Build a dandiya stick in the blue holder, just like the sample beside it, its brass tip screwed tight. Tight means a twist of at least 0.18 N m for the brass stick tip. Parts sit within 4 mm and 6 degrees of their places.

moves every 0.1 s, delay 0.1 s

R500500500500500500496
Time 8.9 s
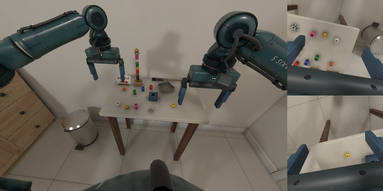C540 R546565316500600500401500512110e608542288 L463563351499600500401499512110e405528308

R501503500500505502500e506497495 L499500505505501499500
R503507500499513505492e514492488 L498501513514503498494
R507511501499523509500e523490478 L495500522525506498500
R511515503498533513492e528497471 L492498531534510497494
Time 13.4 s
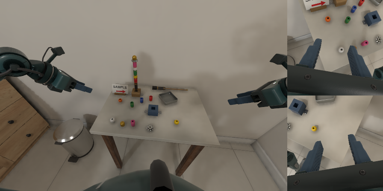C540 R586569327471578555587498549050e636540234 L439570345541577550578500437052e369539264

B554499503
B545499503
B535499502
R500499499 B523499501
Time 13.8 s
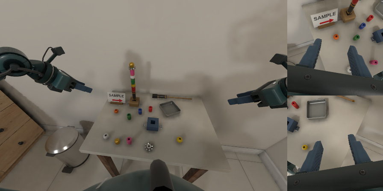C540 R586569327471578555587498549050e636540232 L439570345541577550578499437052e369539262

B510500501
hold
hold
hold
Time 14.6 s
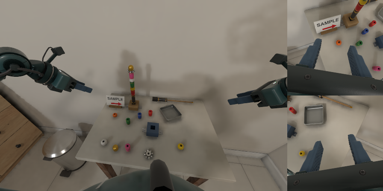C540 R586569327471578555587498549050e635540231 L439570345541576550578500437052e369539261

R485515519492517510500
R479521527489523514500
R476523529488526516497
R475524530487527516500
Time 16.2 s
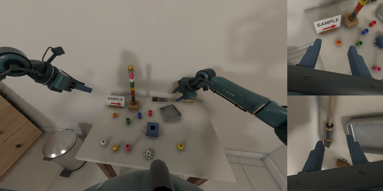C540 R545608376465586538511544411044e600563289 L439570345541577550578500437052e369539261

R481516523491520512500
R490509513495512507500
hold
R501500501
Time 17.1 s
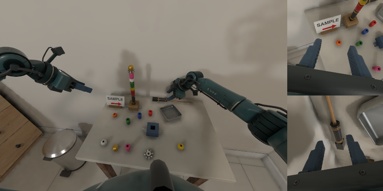C540 R540613383462585537489536407034e591565293 L439570345541576550578500437052e369539261

R515515501
R514515502501500500494
R510514503
R506513503500500500500
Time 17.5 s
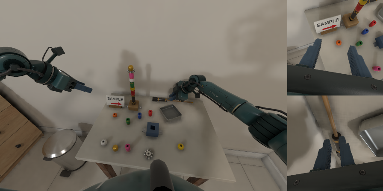C540 R546619383462585538489536407017e592568292 L439570345541577550578500437052e369539261

R502511504
R501511504
R500510504
R500510503
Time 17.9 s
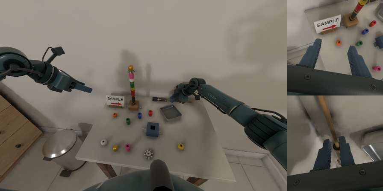C540 R547624385462585537489536407017e589569293 L439570345541577550578500437052e369539261

R501506502
R501506501500501500483
hold
hold
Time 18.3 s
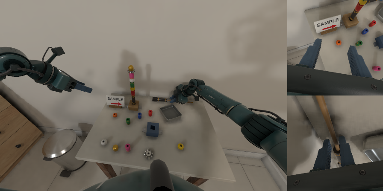C540 R547625385462584537488536407012e588570293 L439570345541576550578500437052e369539261

hold
hold
hold
R506498499499500500500
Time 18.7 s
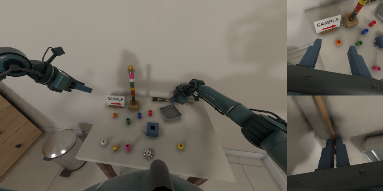C540 R547625385462584537488536407006e588570293 L439570345541576550578500437052e369539261

R514492495498501500500
R527489491495502502500
R539491489493502503500
R546494489492503503500
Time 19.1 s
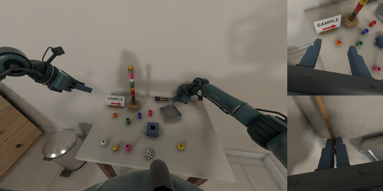C540 R555622383461586534486530406006e594567291 L439570345541576550578500437052e369539261

R546496489491503503500
R542496488492503503500
R536497488494502502500
R527500489501499499500
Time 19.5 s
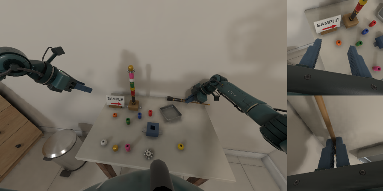C540 R575621377459588525480518404006e600565289 L439570345541576550578500437052e369539260

R518502489509497497500
R513505487513496496500
R509507488513495496500
R505509493
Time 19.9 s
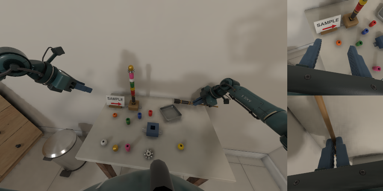C540 R582622372461586534486531406006e611568278 L439570345541576550578500437052e369539261

R501510497502499499515
R500507499500500500512
hold
hold
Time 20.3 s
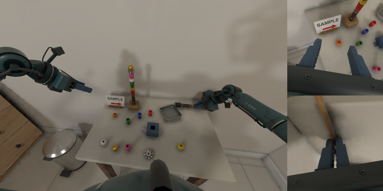C540 R583625371462585537489535407006e611569276 L439570345541577550578500437052e369539260

hold
hold
hold
hold
R499492495
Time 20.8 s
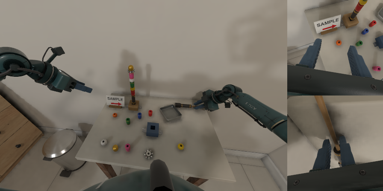C540 R583625371462584537488536407018e611569276 L439570345541576550578500437052e369539261

R498483492499500500507
R495481495495500500500
R492486499489500501511
R489490503485500502500
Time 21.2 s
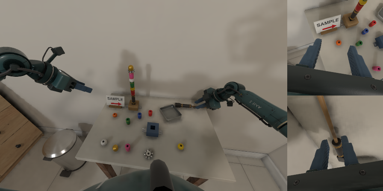C540 R581619369462586533488530405029e611566278 L439570345541576550578500437052e369539261

R489492505483499502509
R488493506483499502500
R488493506484500502500
R492496503490500501500
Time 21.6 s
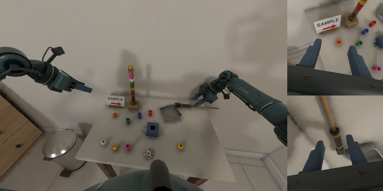C540 R577615371458590510488506401042e597560292 L439570345541577550578500437052e369539261

hold
hold
R501500500
R499501500
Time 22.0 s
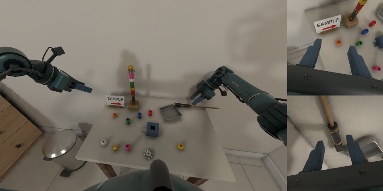C540 R575614372458591505488500401042e595559294 L439570345541577550578500437052e369539261

R495507501
R491514502
R488519502
R487520502
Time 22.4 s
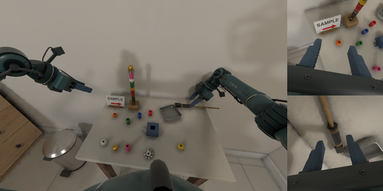C540 R573618372458591505488500401042e592561295 L439570345541577550578500437052e369539260

R487518502
R489516501500499499500
R493510500
R497504501500500500500
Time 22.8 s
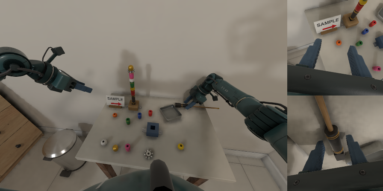C540 R568626372459591505489500401042e588563296 L439570345541577550578500437052e369539260

R500500501
R500500500500500500460
R500500500500500500460
R501500500500500500462
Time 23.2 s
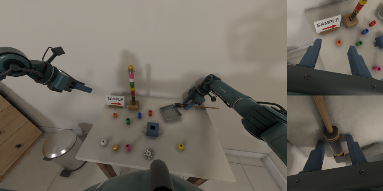C540 R567626373458591505489500401034e587563296 L439570345541577550578500437052e369539260

hold
hold
hold
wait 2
R499487500 L512507502500502500497
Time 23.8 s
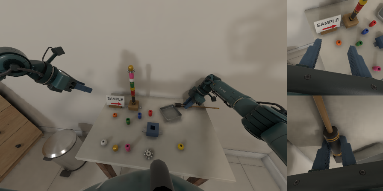C540 R567626373458591505489500401020e587563296 L439570345541577550578500437052e369539260

R499475499501499500500 L525515504500505500500
R497473496505495499500 L535521506501507499500
R493477490510490499500 L541525507501508499500
R489484486515485499500 L544527506501509499500
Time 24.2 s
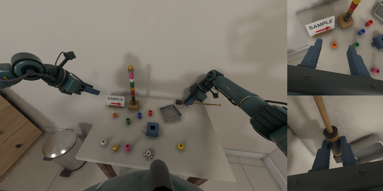C540 R566617371459591507494506400020e597562292 L450577347545576547573499431049e372541271

R487491483519481498500 L545526507501509499500
R485494481521479498500 L544526507501508499500
R484494481521478498500 L544527506501508499497e522511533
R483495481521478498500 L544526507501509499500
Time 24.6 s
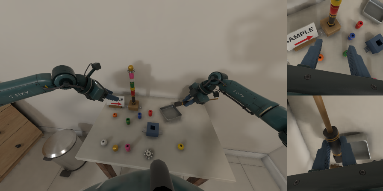C540 R560613364458588522523533408020e610565280 L470589350552575541563499422049e381547286

R483495480521478498500 L544526507501509499500
R484495480521478498500 L544527506501509499500
R484494480522478497500 L544526507501509499500
R483494480521478497500 L544526507501508499500
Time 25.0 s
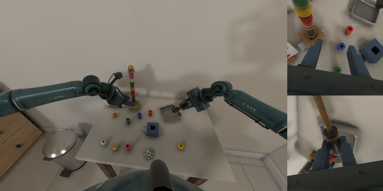C540 R553611355452581534551557436020e617568270 L489601353559573534551499414047e394554299

R483494480521479498500 L542526507501508499500
R483494480521479498500 L536522506501507499500e529512517
R483495479521478498500 L528516504501506499500e522507512
R483494479521478498500 L515508502
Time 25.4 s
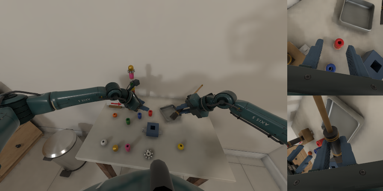C540 R546608346442571541568569477020e621569262 L506611355563572528541499409046e406560307

R483494479522478498500 L505503501
R482494478522478497500
R482495478521479497500
R483495478521479498500
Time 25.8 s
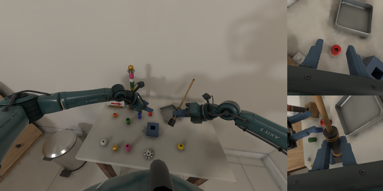C540 R538605337431559542571567523020e624570256 L509612355564572527539500408046e408560307

R483494477521478498500
R483494477522478497500
R483495477522478497500
R483495476521478498500
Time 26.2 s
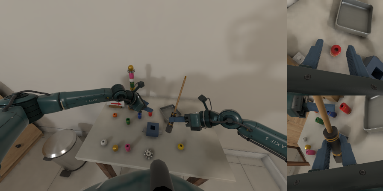C540 R531603327421550535559550563020e624572252 L509612355564572527539500408046e408560307

R483495476521478498500
R483495476522478497500
R483495476522478497500
R484495476522478497500
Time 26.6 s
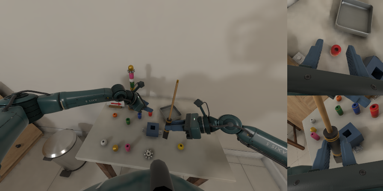C540 R523601317413544522535523591020e623575250 L509612355564572527539500408046e408560307

R485497477520480498500
R491498486512487499500
hold
hold
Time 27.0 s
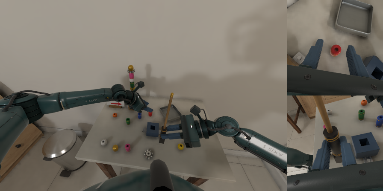C540 R518599309410542511512500599020e622577251 L509612355564572527539500408046e408560307

hold
R496500511500501500500
R491501522500502500500
R489501528
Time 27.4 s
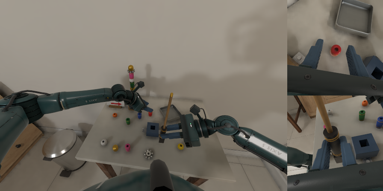C540 R517600312410542511513500599020e619579255 L509612356564572527539500408046e408560307

R489501530500502499500
R488501530500502499500
R489502528500502500500
R493504519
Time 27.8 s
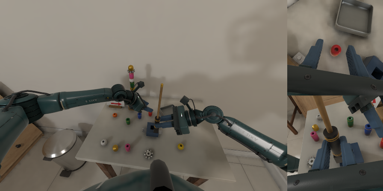C540 R512600325410542513515500599020e612582264 L509612355564572527539500408046e408560307

R497505509
R499506503
R500508500500501500500
R501508499
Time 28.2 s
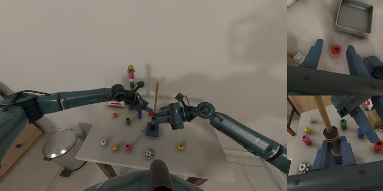C540 R510603329411542514516500599020e610584265 L509612355564572527539500408046e408560307

R501507500
hold
R501503501
hold
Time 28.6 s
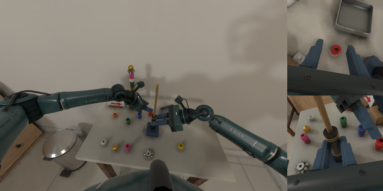C540 R510605328410542514516501599020e610584265 L509612355564572527539500408046e408560307

hold
R501505501
R501510501
R501512501
R501511501
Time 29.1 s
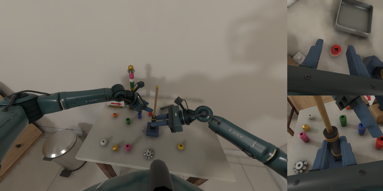C540 R510608328410542514516501599020e609586264 L509612355564572527539500408046e408560307

R501509501
R501506501
hold
hold
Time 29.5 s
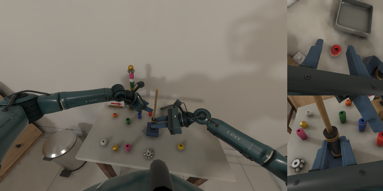C540 R510610329410542514516500599020e609587264 L509612356564572527539500408046e408560307

R501502501500500499518
hold
hold
hold
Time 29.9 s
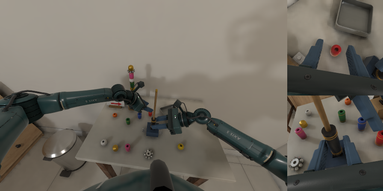C540 R511611329411543514516500599038e608586264 L509612355564572527539500408046e408560307

hold
R500500500
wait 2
R511497498 L501507500
R523495495 L503515500
